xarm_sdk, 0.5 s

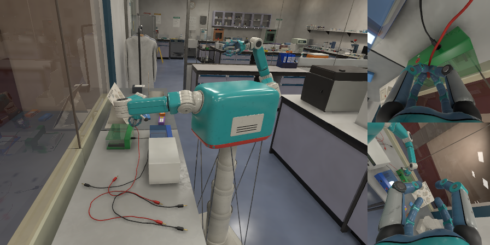R 338 -121 651, 13 97 -21, 95 -6 32, 39, tips 0 -27 123, 26 0 123, 0 26 123, -26 0 123. L 461 464 141, 27 17 -95, -95 22 -23, 7, tips 0 7 121, 8 0 122, 0 -14 123, -13 0 123. Base. Camera -964 724 813, 83 -37 -41, -38 -92 5
right.set_servo_cartesian([338.3, -121.2, 651.1, 123.5, -67.6, 140.8])
right.set_gripper_position(265)
right.move_thumb(0.0, -26.6, 122.9)
right.move_index(26.1, 0.0, 123.1)
right.move_middle(0.0, 26.1, 123.1)
right.move_ring(-26.1, 0.0, 123.1)
left.set_servo_cartesian([461.0, 463.9, 141.2, -166.5, 12.5, -100.2])
left.set_gripper_position(49)
left.move_thumb(0.0, 6.8, 121.4)
left.move_index(7.9, 0.0, 122.2)
left.move_middle(0.0, -13.9, 123.1)
left.move_ring(-13.1, 0.0, 123.2)
base.move(0.0, 0.0, 0.0)

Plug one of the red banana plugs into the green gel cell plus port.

right.set_servo_cartesian([338.4, -121.4, 651.1, 123.4, -67.6, 140.9])
right.set_gripper_position(270)
right.move_thumb(0.0, -26.8, 122.9)
right.move_index(26.8, 0.0, 123.3)
right.move_middle(0.0, 26.8, 123.3)
right.move_ring(-26.9, 0.0, 123.3)
left.set_servo_cartesian([490.3, 411.1, 164.5, -166.5, 12.9, -67.2])
left.set_gripper_position(0)
left.move_thumb(0.0, -6.6, 112.3)
left.move_index(-14.2, 0.0, 106.1)
left.move_middle(0.0, 11.0, 107.1)
left.move_ring(12.0, 0.0, 107.1)
